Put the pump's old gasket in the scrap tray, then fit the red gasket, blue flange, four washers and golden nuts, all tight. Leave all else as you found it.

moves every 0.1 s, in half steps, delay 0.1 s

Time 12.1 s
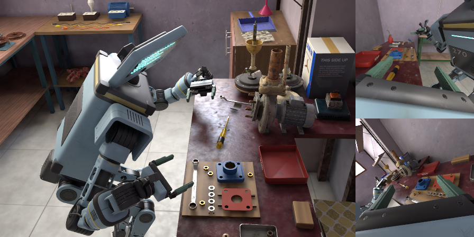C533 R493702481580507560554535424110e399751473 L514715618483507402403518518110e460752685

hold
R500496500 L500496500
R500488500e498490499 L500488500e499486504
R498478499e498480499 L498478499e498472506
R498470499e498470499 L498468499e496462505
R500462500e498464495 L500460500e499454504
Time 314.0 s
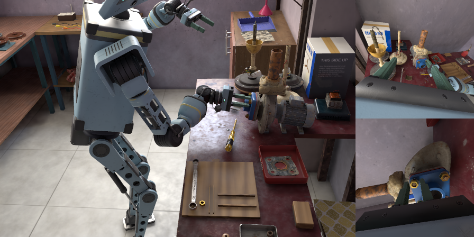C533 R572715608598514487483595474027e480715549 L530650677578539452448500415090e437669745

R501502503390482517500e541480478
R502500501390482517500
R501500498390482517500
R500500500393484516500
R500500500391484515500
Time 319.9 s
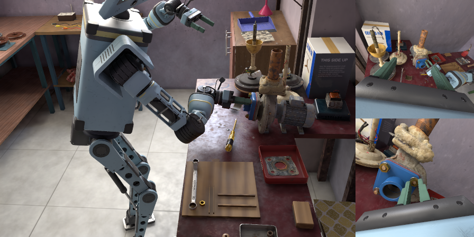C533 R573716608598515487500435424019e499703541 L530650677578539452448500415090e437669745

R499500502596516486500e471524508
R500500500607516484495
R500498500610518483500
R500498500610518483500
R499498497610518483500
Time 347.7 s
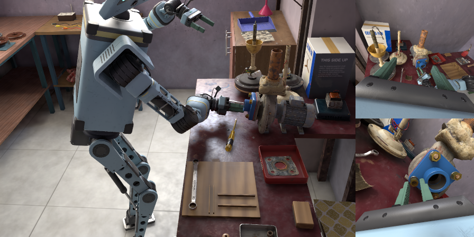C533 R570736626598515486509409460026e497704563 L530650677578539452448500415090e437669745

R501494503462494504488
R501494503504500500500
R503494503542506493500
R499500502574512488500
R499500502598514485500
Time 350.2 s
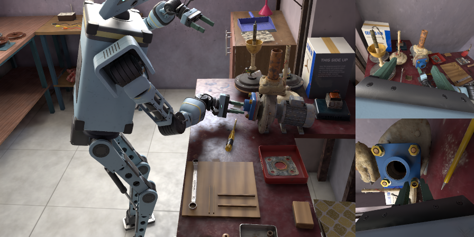C533 R570736626598515487481586453027e484712565 L530650677578539452448500415090e437669745

R500500500390482517500
R500500500390482517500
R501500498391482515500
R499500497391482515500
R498500499390482517500e528484494
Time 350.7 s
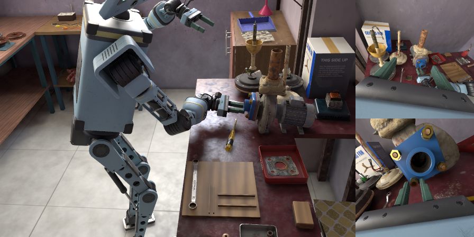C533 R570736626598515487488491401027e489709564 L530650677578539452448500415090e437669745

R500498500390484517500
R503498499391484515500
R502496501393482516500
R502496501395482514500
R500498500406484514500
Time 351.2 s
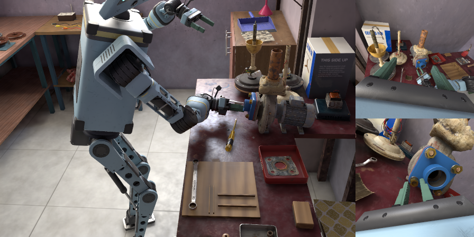C533 R570736626598515486505416447027e496705563 L530650677578539452448500415090e437669745

R501498498442492509500
R501494503480496503500
R503492503496498499487
hold
hold
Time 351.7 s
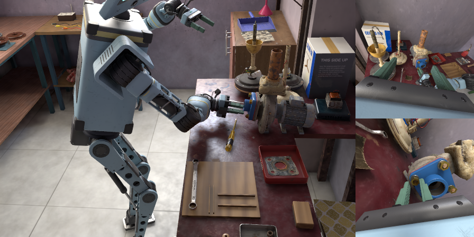C533 R571736625598515486512403480019e498703562 L530650677578539452448500415090e437669745

hold
hold
hold
R499500502521504495500
R499500502544508492500
R499500502573512490500
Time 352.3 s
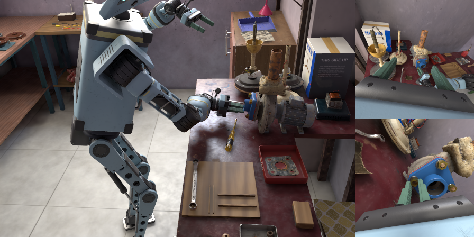C533 R571736625598515486509407465018e497704563 L530650677578539452448500415090e437669745

R501500503596514486500
R501500503607516484500
R501498503610518483500
R500498500608518483500
R500498500610518483500e481510503
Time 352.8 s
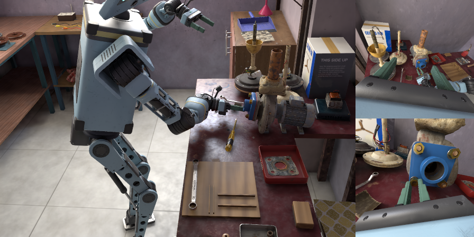C533 R571737626598516487491476403018e490709564 L530650677578539452448500415090e437669745

R500496500610518483500
R501496498610518483500
R501496498608518483500
R501496498608520483500
R500496496610520483500
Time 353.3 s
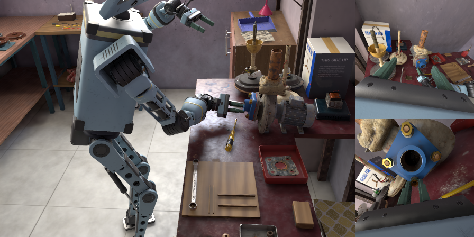C533 R571736627598515488480578440018e484712566 L530650677578539452448500415090e437669745

R500498496609520485500
R500498494605520486500
R498498493596518486500e488506504
R498500493568512491500
R498500493535508494510
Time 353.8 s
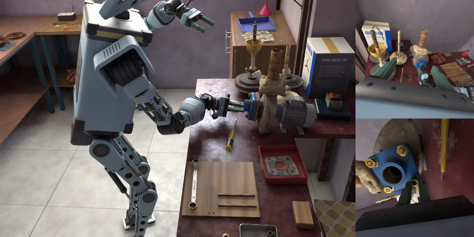C533 R571735627598515488487598515018e480713567 L530650677578539452448500415090e437669745

R498502493494502500509
R498504499458494507500
R498502499426488512500
R500500500404486514500
R500502500393484516500
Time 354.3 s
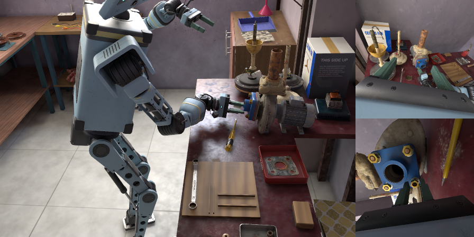C533 R571736626598515487482594470027e482713566 L530650677578539452448500415090e437669745

R500502500390482517500
R501502498390482517500e526488489
R501500498390482517500
R501500498391482515500
R498500499391482515500
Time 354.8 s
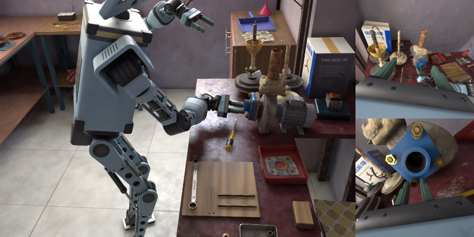C533 R571736626598515487484520403027e488710564 L530650677578539452448500415090e437669745

R498500499391484515500
R500500500391484515500
R501498498390482517500
R501498498390482517500
R501494503395482514500e530478499
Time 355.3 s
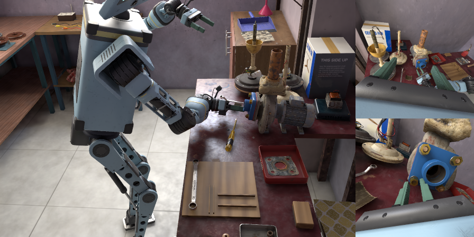C533 R571736625598515486502426433027e494706563 L530650677578539452448500415090e437669745

R501496503402486513500
R502498501429490511500
R502496501461494506487
R502494501503498499500
R501496503539504494500
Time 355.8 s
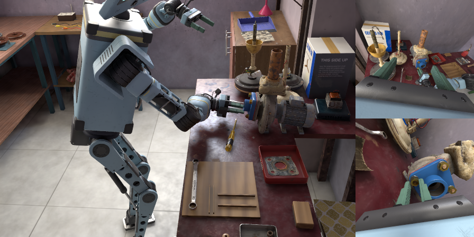C533 R571736625598515486512403477019e498703563 L530650677578539452448500415090e437669745

R499500502574512488500
R499500502597516484500
R499500502607516484500
R499500502609516485500
R500498500610518483500
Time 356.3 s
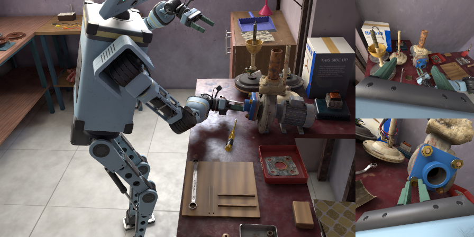C533 R571736626598516487493464407018e492708563 L530650677578539452448500415090e437669745

R500498500610518483500
R500498500610518483500
R500498500609520485500
R501498498607520484500
R499498497610518483500e485508505
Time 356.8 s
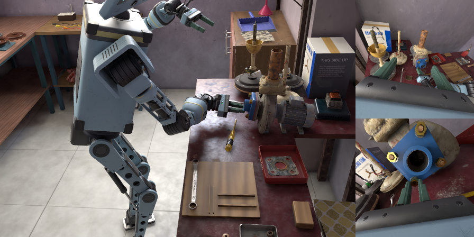C533 R571736627598515487481561423018e485711565 L530650677578539452448500415090e437669745

R500498496610518483500
R500498496607520484500
R500498496605520486500
R500498494598518487500
R498500493570512491500
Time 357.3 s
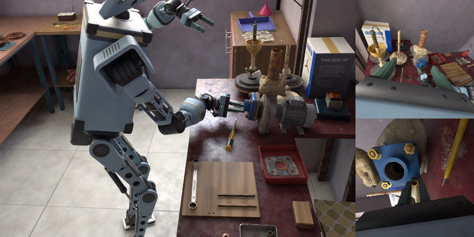C533 R571736627598515488485599502018e481713567 L530650677578539452448500415090e437669745

R498500493535508494510
R498502493488500502509
R498502495448494507500
R498502499418488513500
R499502502399484516500e523492492
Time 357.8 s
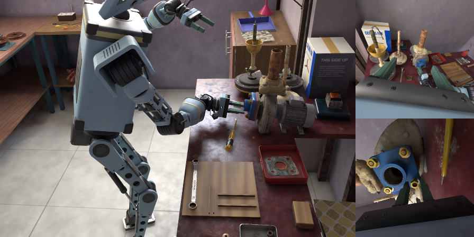C533 R571736626598515487483597482027e481713566 L530650677578539452448500415090e437669745

R500500500393484516500
R501502498391482515500
R500500500390482517500
R500500500390482517500
R500500500391484515500
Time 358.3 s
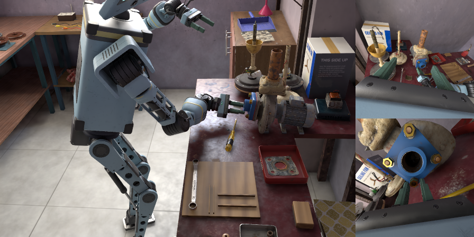C533 R571736626598515487483522404027e487710564 L530650677578539452448500415090e437669745

R501502498391484515500
R501498498391482515500e526484493
R501498498390482517500
R500498500392482517500
R502496501393482516500
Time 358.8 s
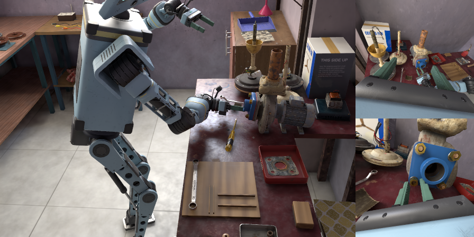C533 R571737625598516486499435424027e493707563 L530650677578539452448500415090e437669745

R501494503395482514500
R500498500405486512500
R502496501441490507500
R502494501478496502500
R501494503496500500487
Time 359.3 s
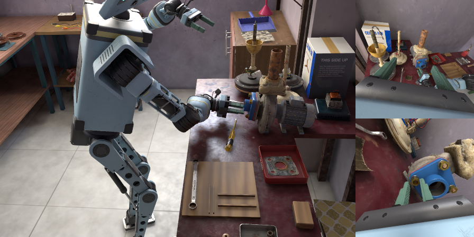C533 R571737625598515486512403480026e497704563 L530650677578539452448500415090e437669745

R503494503
hold
hold
hold
hold
R502500501523502496500
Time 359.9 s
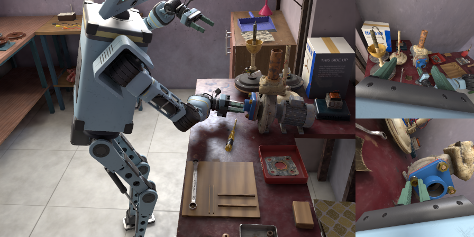C533 R571736625598515486512403480018e497703563 L530650677578539452448500415090e437669745

R502500501546506492500
R502500501574510488500
R502500501596514486500
R502500501607518484500
R502500501610518483500e481512503
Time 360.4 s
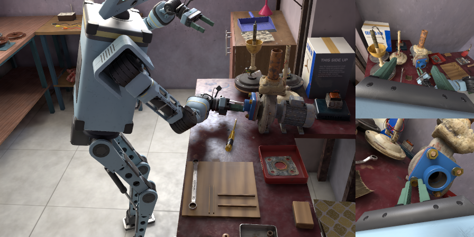C533 R571736626598515486498439421018e492707563 L530650677578539452448500415090e437669745

R502498501610518483500
R502498501610518483500
R501498498610518483500
R501498498610518483500
R501498498609518485500
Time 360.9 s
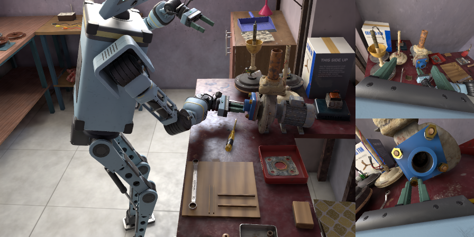C533 R571736626598515487482538409018e487711565 L530650677578539452448500415090e437669745

R501498496607518484500
R501498496607520484500
R500498496609520485500
R500498494605520486500e487506506
R500500494596518486500
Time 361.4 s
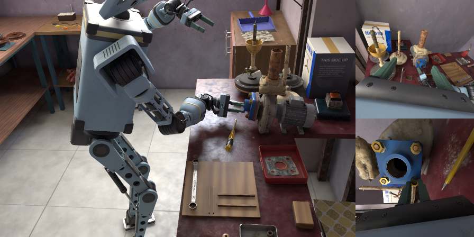C533 R571736627598515488484599495018e481713567 L530650677578539452448500415090e437669745

R500500494568514491500
R500502494536508495510
R500502494496502500509
R500502496459494505500
R498502499425488511500
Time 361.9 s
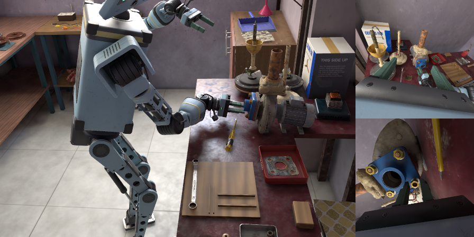C533 R571736626598515487486599506027e481713567 L530650677578539452448500415090e437669745

R497502501402484515500
R499500502393484516500
R500502500391484515500
R501502498391482515500e525488491
R501500498390482517500
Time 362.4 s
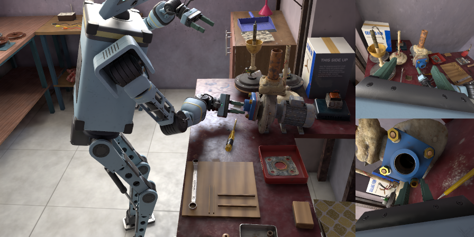C533 R571736626598515487481557420027e485711565 L530650677578539452448500415090e437669745

R500498500392484517500
R498500499390484517500
R501500498391482515500
R500500500391482515500
R500498500391482515500
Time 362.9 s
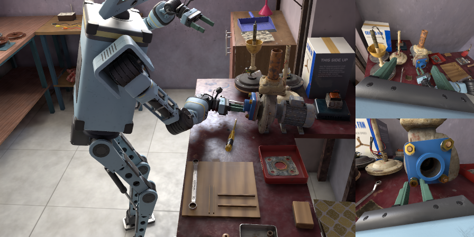C533 R571736626598515486495450414027e491708564 L530650677578539452448500415090e437669745

R500500500392484517500e530482495
R502496501395484516500
R500498500402484515500
R501498498429488511500
R502496501462494504487
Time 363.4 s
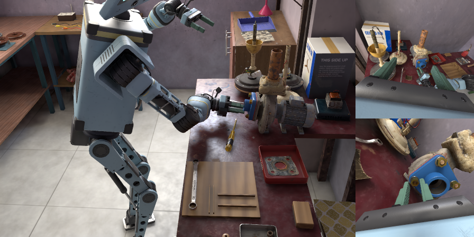C533 R571737625598515486512404475027e497704562 L530650677578539452448500415090e437670745

R503494503503500499500
R501496503537506493500
R499500502573510490500
R499500502598514487500
R499500502607518484500
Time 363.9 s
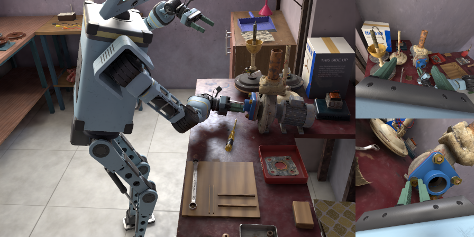C533 R571736625598516486504423436018e494706563 L530650677578539452448500415090e437670745

R499498502608518483500
R499498502610518483500
R500498500610518483500
R500496500608518483500
R501496498608520483500
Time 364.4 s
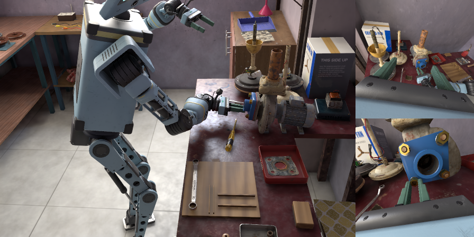C533 R571737626598516487485514402018e488710564 L530650677578539452448500415090e437670745

R501496498610520483500e484506507
R499496497610520483500
R500496496610520483500
R500498496607520484500
R500498494605518486500
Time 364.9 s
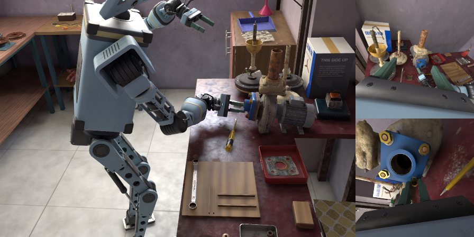C533 R572736627598515488482595474018e483712567 L530650677578539452448500415090e437669745

R498498493596518486500
R498500493569514489500
R498502493535508494510
R498502493488500502509
R497502497450494508500
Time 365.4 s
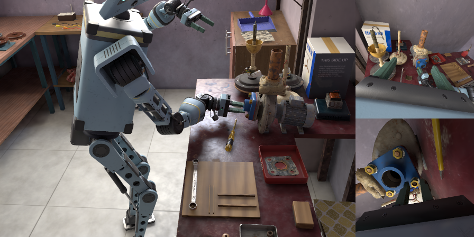C533 R572736626598515487487598511027e480714567 L530650677578539452448500415090e437669745

R500502500418488513500
R500502500399484516500e523490492
R500500500393482516500
R500500500391482515500
R500502500390484517500
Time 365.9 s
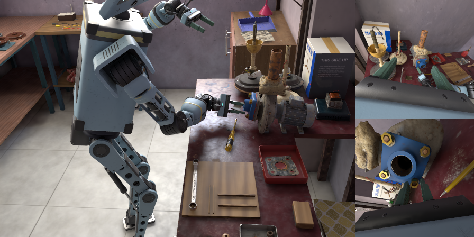C533 R571736626598515487480559422027e485711565 L530650677578539452448500415090e437669745

R500500500390484517500
R501500498391482515500
R501500498391482515500
R501498498391482515500e527484491
R500500500390482517500
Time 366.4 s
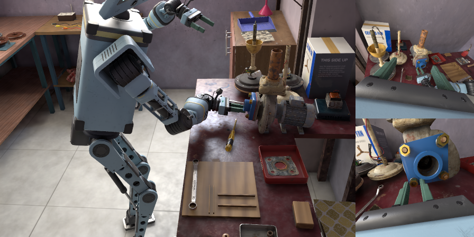C533 R571736626598515487491471405027e490708564 L530650677578539452448500415090e437669745

R501500498390484517500
R500496500393484516500
R500496500395484514500
R500498500406484514500
R502498501441490509500
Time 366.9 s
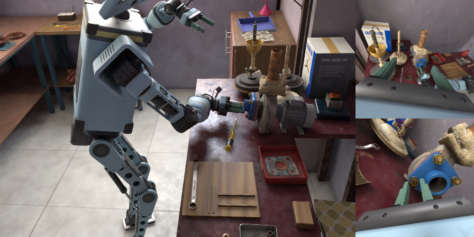C533 R571737625598515486512404476027e496704563 L530650677578539452448500415090e437669745

hold
hold
R501494503500500500487
hold
hold
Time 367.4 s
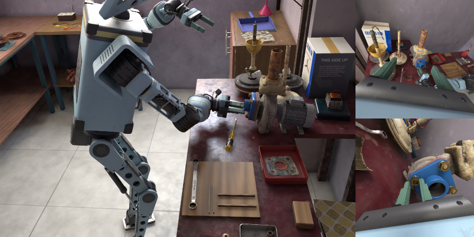C533 R571736625598515486512403480019e497704563 L530650677578539452448500415090e437669745

hold
hold
hold
R499500502521502495500
R499500502546506492500
R499500502575512489500
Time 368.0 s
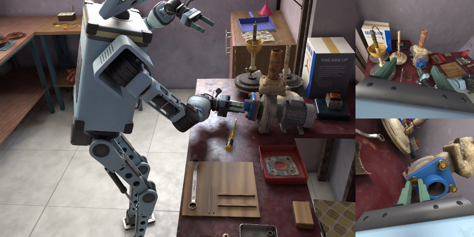C533 R571736625598515486509407464018e496705563 L530650677578539452448500415090e437669745

R499500502596516486500
R501500503607516484500
R499498502610516483500
R500498500610518483500e483512504
R500498500609518485500
